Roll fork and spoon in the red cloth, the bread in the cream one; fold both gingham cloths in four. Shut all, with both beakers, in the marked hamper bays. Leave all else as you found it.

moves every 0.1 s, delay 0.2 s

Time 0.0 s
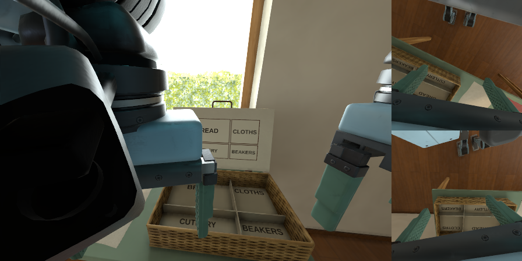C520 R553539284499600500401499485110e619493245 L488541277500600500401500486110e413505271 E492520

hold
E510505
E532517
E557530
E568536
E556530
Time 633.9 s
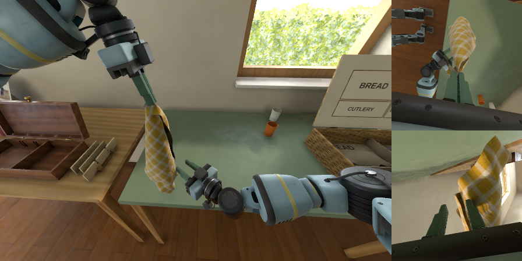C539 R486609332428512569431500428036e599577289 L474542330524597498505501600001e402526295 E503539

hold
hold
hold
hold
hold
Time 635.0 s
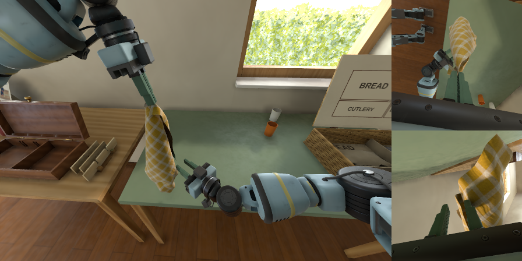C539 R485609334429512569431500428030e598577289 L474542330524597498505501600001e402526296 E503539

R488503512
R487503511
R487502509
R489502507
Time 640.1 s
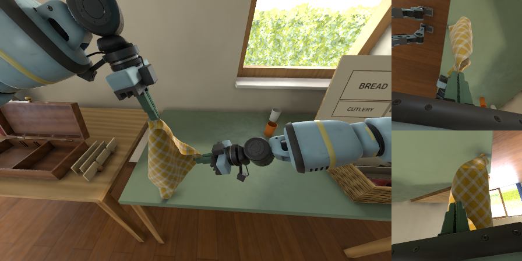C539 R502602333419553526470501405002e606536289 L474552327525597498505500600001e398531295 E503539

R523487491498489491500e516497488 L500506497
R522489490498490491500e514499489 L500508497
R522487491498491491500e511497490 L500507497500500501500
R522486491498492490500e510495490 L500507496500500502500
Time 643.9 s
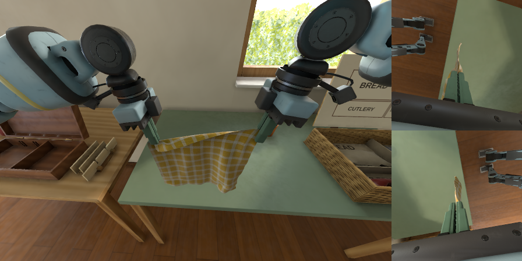C539 R539560315485599501495500400002e613509272 L474566319515599499505500600001e396535295 E503539

B472500500
B459500499
B456500499
B464499500
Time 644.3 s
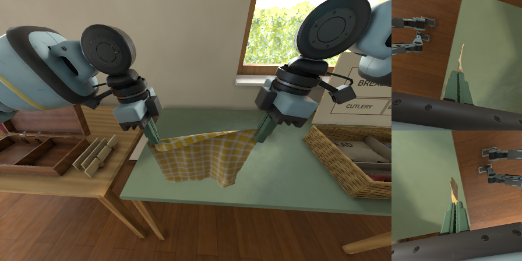C539 R539560315485599500495499400002e613509273 L474566318515599498505501600001e396534295 E503539

B480499500
hold
L500503506
hold
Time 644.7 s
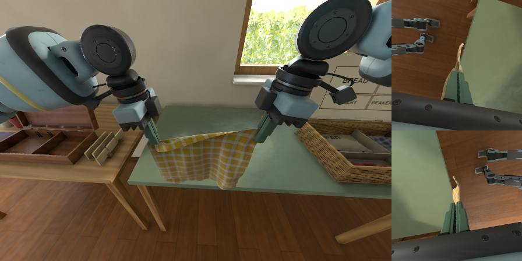C539 R539559316485599502495501400002e613509274 L474566319515599499505500600001e395535296 E503539

hold
hold
hold
hold
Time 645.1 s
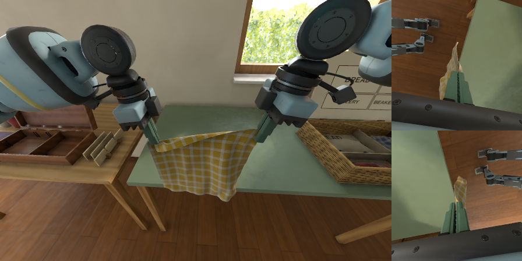C539 R539560315485599501495500400002e613509273 L474566319515599499505500600001e396535295 E503539

hold
hold
hold
hold
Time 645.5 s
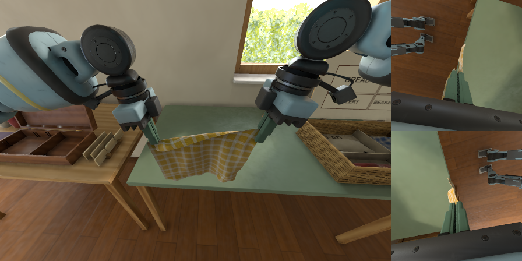C539 R539560315485599501495500400002e613509272 L474566319515599499505501600001e395535294 E503539

hold
hold
hold
hold
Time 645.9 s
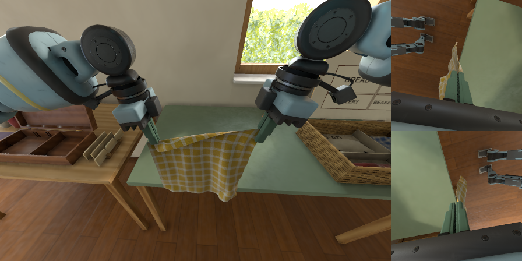C539 R539560315485599501495500400002e613509272 L474566319515599499505500600001e395535294 E503539

hold
R500501500 L500501500
R500505500 L500506500
R500511500500500499500 L499512500500500501500
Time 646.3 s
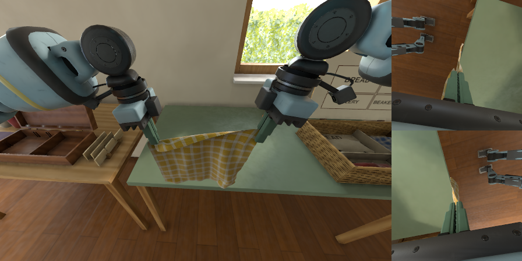C539 R539560315485599501495500400002e613509272 L474566319515599499505500600001e395535295 E503539

R500517500500500498500 L499518500500500502500
R499522500500500498500 L499522499500500502500
R499524499500499498500 L499525499500501502500
R499523499500499498500e497504505 L498526500500501503500
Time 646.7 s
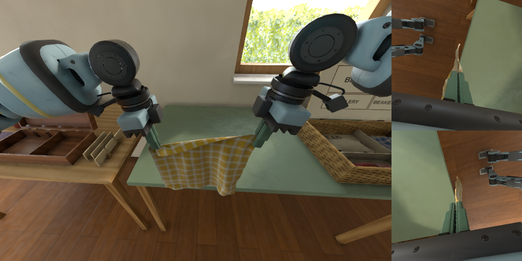C539 R539565315487599501494500400002e613511273 L473572319514599499505501600001e395537295 E503539

R499523500500500498500e497504505 L498525500
R500523500e499506505 L499524500501500502500
R500524501e500508505 L499525500
R500523501 L500525500
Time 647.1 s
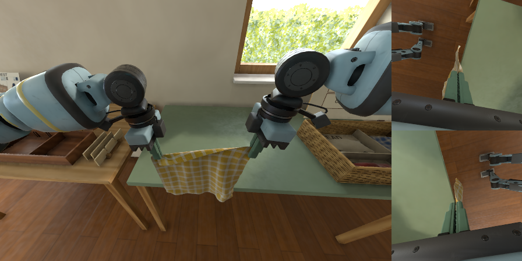C539 R539576315490599501495500400002e612513276 L473583319511599499505501600001e395542295 E503539

R500524501 L500526500
R500521502 L500523502e500509500
R501517507 L499522505e500507500
R501511515 L500518509
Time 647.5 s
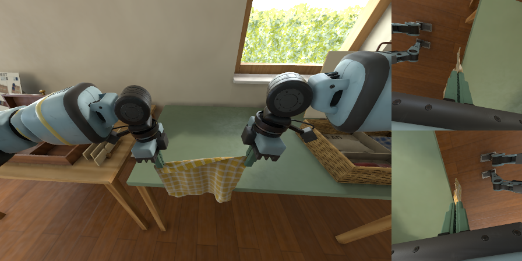C539 R539586316490599501495500400002e612517278 L473593319510600500505500600001e394547295 E503539

R502508520 L500513515
R502505522 L501507521
R502505522 L501505525
R501507522e491504508 L501506524
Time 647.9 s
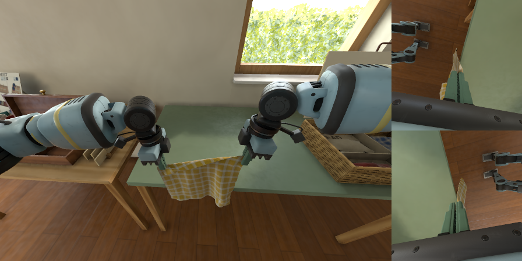C539 R539591322490599500495500400002e610521281 L473600324510599499505500600001e395550296 E503539

R501510521500500500500 L500509522
R501512520 L500513520
R502514519 L500515520
R502514518 L500515520
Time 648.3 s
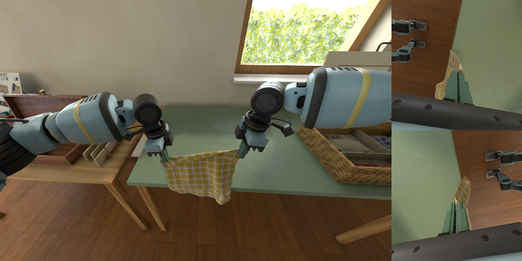C539 R540594331490600500495500400002e606523285 L474603334510599499505500600001e399552298 E503539

R501515518 L501516519
R501515518 L500517519
R501516517e491509508 L500517519
R501515516e491507507 L500516517
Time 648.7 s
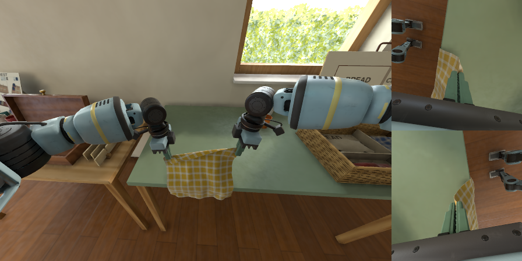C539 R540601339490600500495500400002e603528289 L474610342510599499505500600001e403555300 E503539

R501513514 L500514514e510503504
R502509510 L500510510
R501504506 L500504506
L499503501500500501500
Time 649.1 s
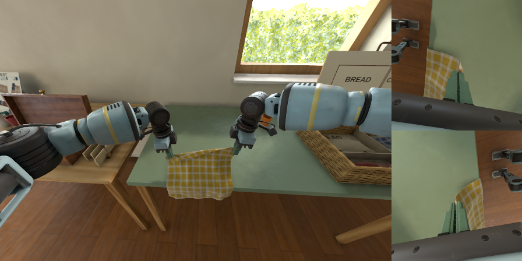C539 R540607346490600500495500400002e599532292 L474617349510599499505500600001e408558302 E503539

hold
L500500500
hold
hold
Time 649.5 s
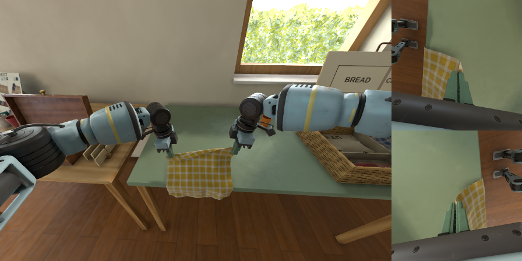C539 R540608347490600500495500400002e598533293 L474617350510600499505500600001e409558302 E503539

hold
hold
hold
hold
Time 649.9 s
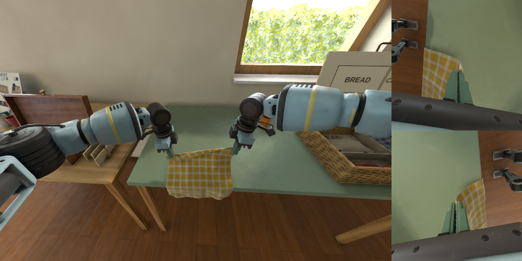C539 R540608347490600500495500400002e598533292 L474618350510600499505500600001e409558302 E503539

R500500504 L500501504
R500501508 L500502508
R501503512 L501504512
R501504516 L502505515
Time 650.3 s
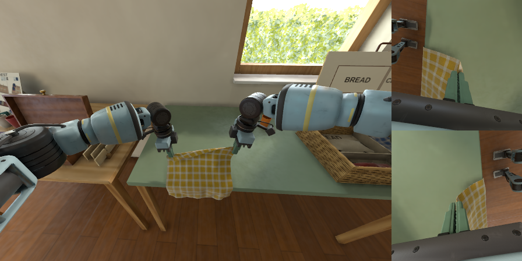C539 R540608348490599501495500400002e598533293 L475618351510600499505500600001e409559302 E503539

R500504517 L502505517
R500504517501500500500 L501504517501500500500
R501505517502500500500 L501505517503500500500
R501505517504500500500 L501505517504500500500
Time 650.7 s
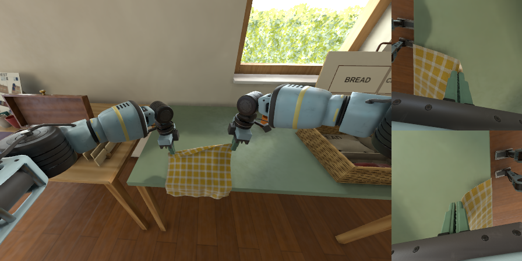C539 R541609354490600500495500400002e594536295 L475619357510600499505500600001e414560304 E503539

R501505517504500500500 L500505517504500500500
R501505517504499500500 L500504517504500500500
R501504514504500500500 L500504514504500500500
R501503510503500500500 L500503511
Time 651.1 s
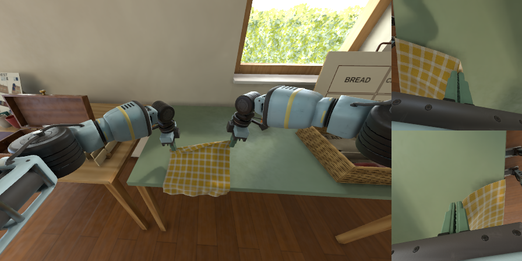C539 R541611362490599505495504400002e590539297 L476622365510599504505495600001e418561305 E503539

R501501505 L500502505
R500500502
hold
hold
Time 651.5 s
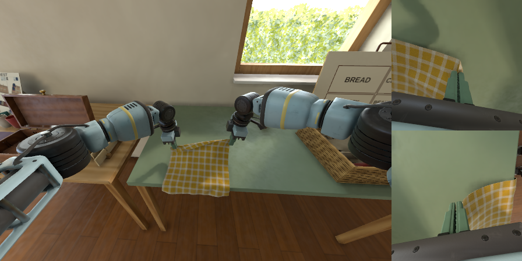C539 R541613365490599508495508400002e588541298 L476623369511599507505493600001e421562305 E503539

hold
hold
hold
hold
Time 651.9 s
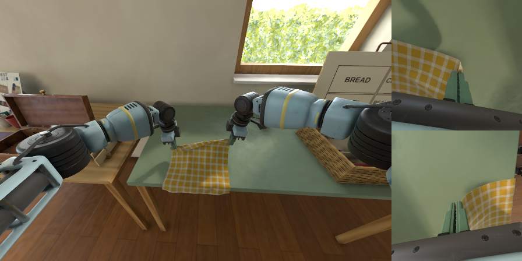C539 R541613365490599508495508400002e588541298 L476623369511599507505493600001e421562305 E503539

hold
hold
hold
hold
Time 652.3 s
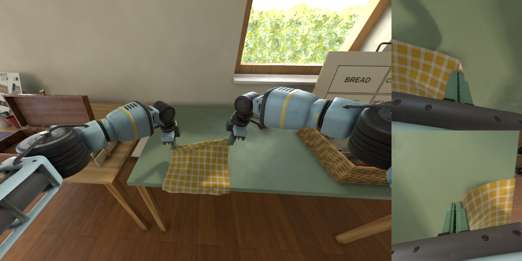C539 R541613365490599508495508400002e588541298 L476623369511599507505493600001e421562305 E503539

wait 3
R500499496502500499500e504493498 L499499497502500501500
R498499491503500498500e508489495 L499498493503500501500
R497498485504500498500e511487494 L498497487504500501500
R496497482506500498500 L497496485505500502500
R496497481506500498500 L497496483505500502500e481493496
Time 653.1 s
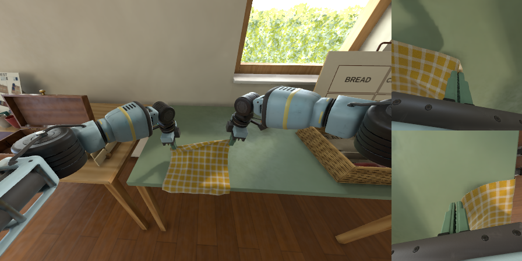C539 R541612364491599510495510401002e590539297 L476623367510599509505491599001e419561304 E503539

R496497481506500498500 L497496483504500502500
R496497481506500498500 L497495484505500501500
R496497481506500498500 L497496484506499501500
R497501482507500498500e505486493 L497498485507500501500
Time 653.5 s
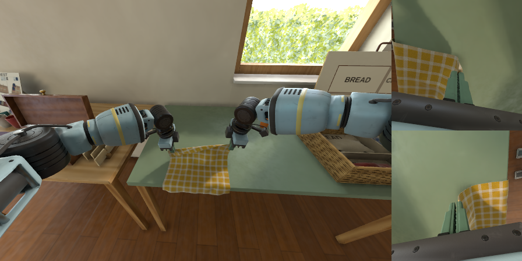C539 R539611356494598519495519402002e595533294 L474621360507598516505483598001e411559303 E503539

R496503483509500499500 L497500486509500500500
R496504483510500499500 L497500485510500500500
R497505482510500499500 L498501485511500500500
R497504482510500500500 L498500486511500499500
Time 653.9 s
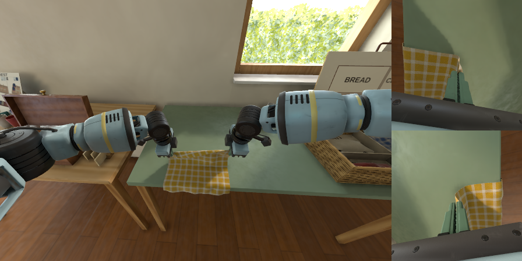C539 R538611349497596529496528404002e598528291 L473620355506597525505474597001e403558300 E503539

R497505483510500500500e506504498 L498501485510500499500
R496505483510500499500e507511500 L497500485510501500500
R496505483510500499500e506513501 L498500486510501500500
R497504484511500499500e503510502 L498501487511500499500
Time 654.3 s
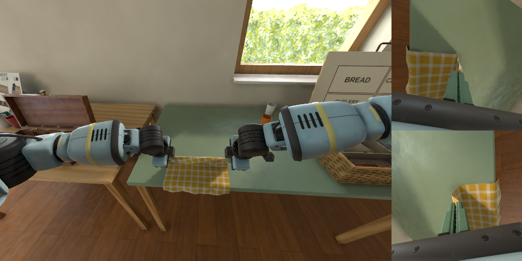C539 R536613340497590544496544410002e600527290 L472620347507590543504457590001e397559296 E503539

R498507484511500499500e499510504 L498505486511500500500
R497508485511500499500 L499503487511500500500e494508495
R497510485512500499500 L499504488510500500500e495508495
R498510486512500500500 L498504489511500499500e496508495
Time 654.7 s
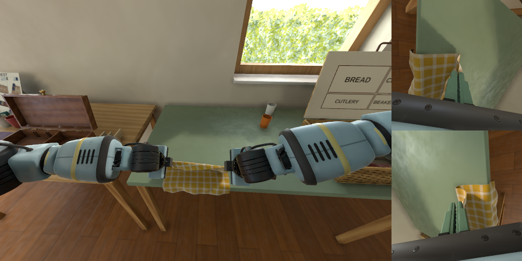C539 R535615333498582558497558418002e602531290 L471620341507582557504443582001e392562293 E503539

R498512486512500500500 L499507487511500499500
R498510487513500499500e496531506 L499504487511500500500
R498509487512500499500e497536504 L499504488510500500500
R498508488510500499500e498531503 L499503490509500500500
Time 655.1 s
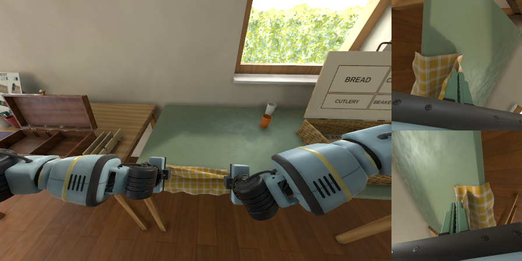C539 R534620327498570571497571430002e599539293 L470622336508572569503431572001e390566291 E503539

R499507491508500499500e497525502 L499503492507500500500
R499503496e499514500 L499500496
Re500505500
hold
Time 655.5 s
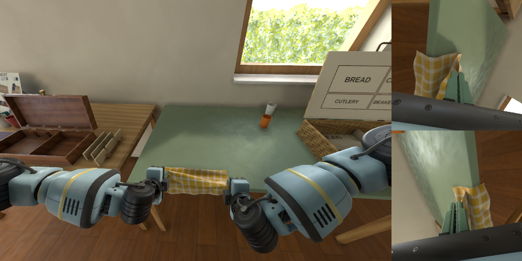C539 R533623322499559581498581441002e598552294 L470623331508562578503422562001e390571290 E503539

hold
hold
hold
hold
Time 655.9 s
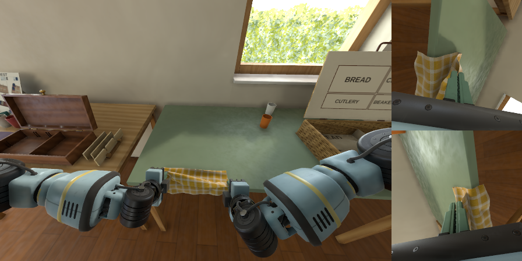C539 R533624321499558581498581442002e598553294 L470624331508562578503421562001e390571289 E503539

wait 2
R501498503498500500500 L500500503498500500500
R501495507494500501500 L501500506495500500500
R501493511491500501500 L501499508491500500500
R501491513489500501500 L501499509489500500500
R502490514488500501500 L500498511488500500500
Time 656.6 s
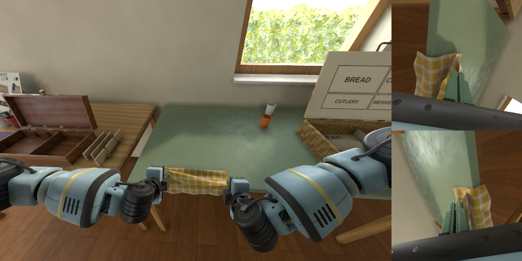C539 R533623323499561579497579439002e600551294 L470624332508564576503424564001e390570290 E503539

R501490514487500501500e505476495 L501498511488500500500
R501490515487500501500 L501498511488500501500
R501489515488500501500 L501498510488500501500
R502491515488500501500 L501498510488500500500
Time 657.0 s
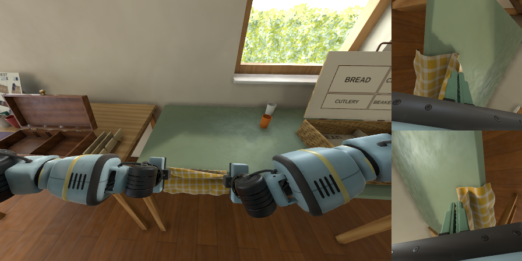C539 R534619329499574567496567426002e603542291 L470623337508577564504436577001e391565292 E503539

R502493516488500501500 L501498511488500500500
R502495518489500501500 L501498514488500500500
R502496518490500501500 L501499516489500501500
R502496518490500501500 L501498518489500501500
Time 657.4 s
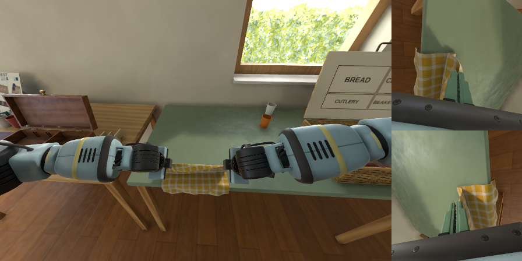C539 R534615336498585553496553415002e604536290 L471622341508587549504451587001e393561294 E503539

R502495518489500501500 L501498518488500501500
R503496518489500500500 L501498517488500500500
R503496518489500500500 L501498517489500500500e517494509
R502496518490500501500 L501498517489500501500
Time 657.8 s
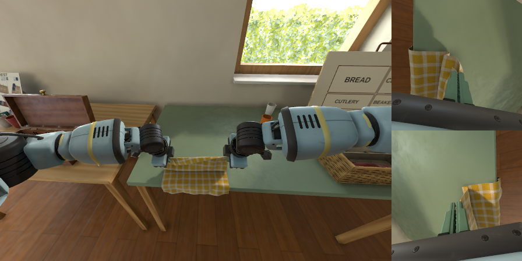C539 R535613344497592539495539408002e602534291 L471622348506594533505467594001e398559297 E503539

R502497518491500501500e489504506 L501498518489500501500
R502500519493500501500e487505507 L502501518492500500500
R502502520494499500500e486506507 L501502518495500500500
R502502520494500500500 L501503518496500501500
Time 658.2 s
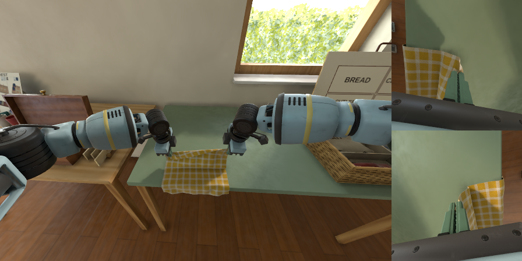C539 R536611352496597525495524403002e598536293 L472621356506598517505483598001e407557301 E503539

R503502520495500500500 L501503519497499501500
R502502520495500500500 L502503520497499500500
R502502519495500500500 L501503519497500500500
R502501516495500500500 L501502516497500501500
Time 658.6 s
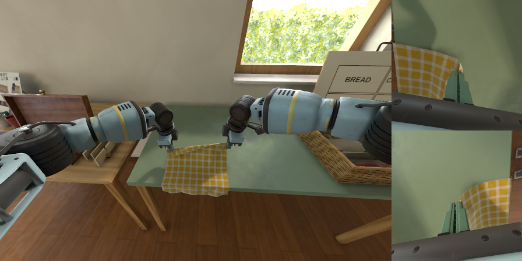C539 R537612360495599516495516401002e591539296 L473621364506599510505490599001e415558304 E503539

R502501512497500500500 L500501512498500501500
R501501506 L500501506
R500500502500500500500
hold
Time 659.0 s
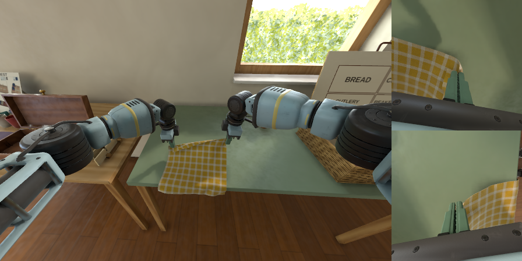C539 R538612367495599509495509400002e584543299 L473622371505600505505495600001e425559306 E503539

L500500500
hold
hold
hold
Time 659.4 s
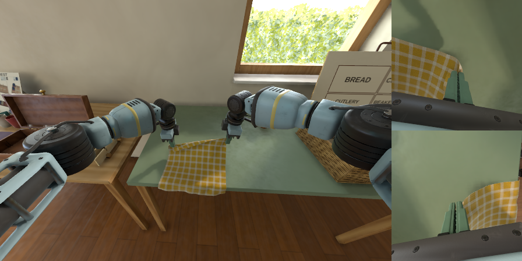C539 R538613367495599509495509400002e583544299 L473623371505600505505494600001e425559306 E503539

hold
hold
hold
hold
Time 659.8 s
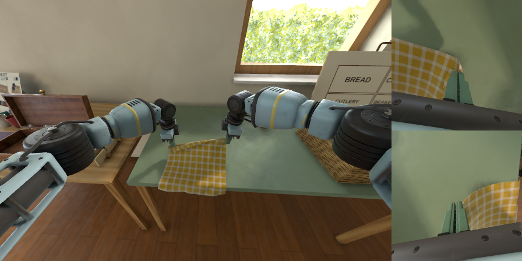C539 R538613367495599509495509401002e583544299 L473623371505600505505494600001e425559306 E503539

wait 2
R499499496501500500500 L499500497499500500500
R498498492502500500500 L499499495
R497497487503500500500 L498498492499500500500
R497498483504500500500e516486493 L497497490499500500500
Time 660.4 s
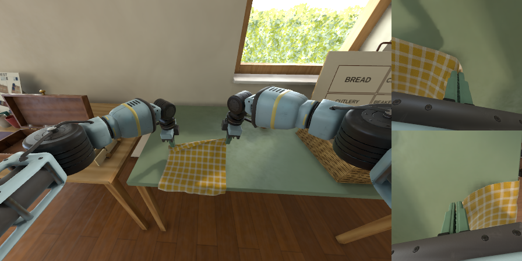C539 R538613367495599509495509401002e584543299 L473623371505600505505494600001e425559306 E503539

R496498481505500500500e516486493 L497497489498500500500
R496497482505500500500 L498498489
R497498482504500500500 L498499489
R496496483504500499500 L498497490499500500500
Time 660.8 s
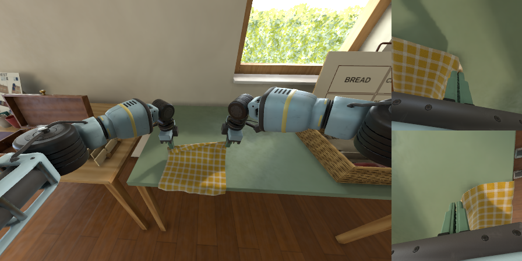C539 R536611361495599516495516401002e590539297 L472622367505600503505496600001e421559306 E503539

R496497482505500499500 L497497490498499500500
R496498482506500500500 L498497490498500500500e493495499
R497501483507500500500 L498498489498500500500
R497502484508500499500 L498498489
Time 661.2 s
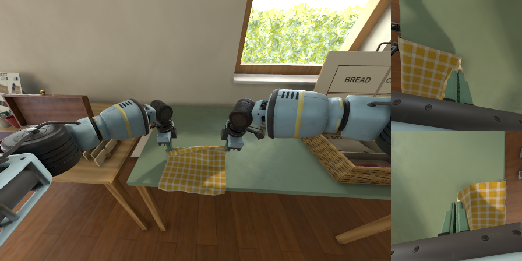C539 R534610353496597523495523403002e595535294 L471621363505600502505498600001e417559304 E503539

R496503484509500499500e505493496 L497499489498500500500
R496502484509500500500e504492496 L497500489497500500500
R496502484509500500500 L497501489497500500500
R497503484510500499500 L498502489497500501500
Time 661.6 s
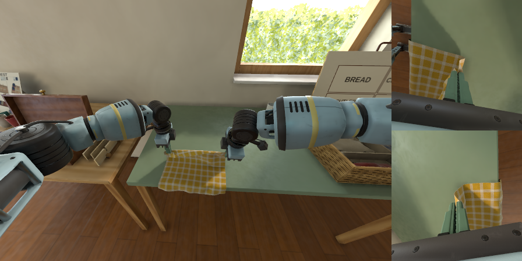C539 R533611345497594535495535406002e599532292 L470620358505600499505500600001e413557304 E503539

R497504484510500499500 L497501489496500501500
R497503484510500499500 L497501489496500500500
R497506485510500499500 L497501489497500500500
R497509487511500499500 L498502490497500500500
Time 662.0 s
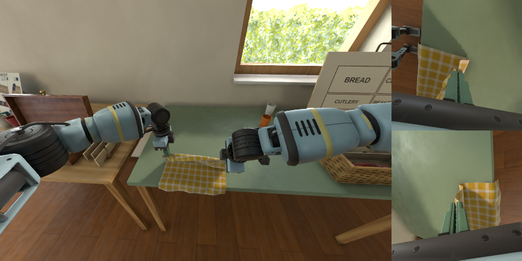C539 R532612340497589546496546411002e600531291 L469621354504600496505504600001e411558303 E503539

R498511488511500499500 L498504490497500500500
R498511488511500500500 L498506491497500500500
R498511488511500500500e492514506 L498506491497500500500
R498510487511500499500 L498506490497500500500
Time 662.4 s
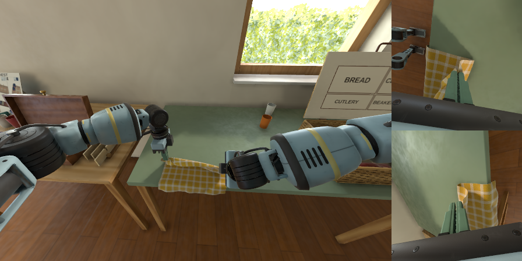C539 R530616333498579561496561421002e599535293 L468622349505599490505509599001e409559302 E503539

R498510488512500499500 L498506490497500500500
R498510488512500499500 L498506491
R499512489511500499500e492528505 L499507492498500501500
R499513491511500499500e495535502 L499508493497500501500
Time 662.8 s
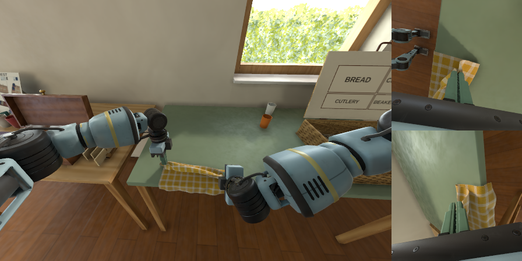C539 R529620327498568573497573432002e596542295 L467624344505599486505513599001e407560301 E503539

R500515492511501499500e494534502 L499508493
R500514492511500499500e493534500 L499509493498500500500
R499512493510500499500e496530499 L498508494
R500508495507500500500e498523497 L499505496499500500500
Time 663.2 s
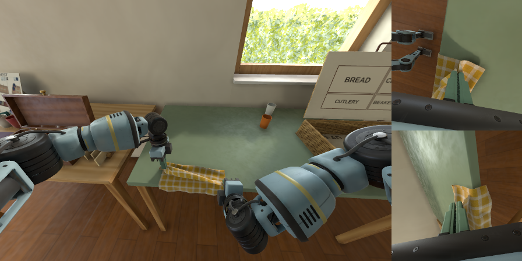C539 R529625323499557582497582443002e593555297 L467627342504599483505516599001e406562301 E503539

R501504497504500500500e500512498
R501502499 L500501499
hold
hold
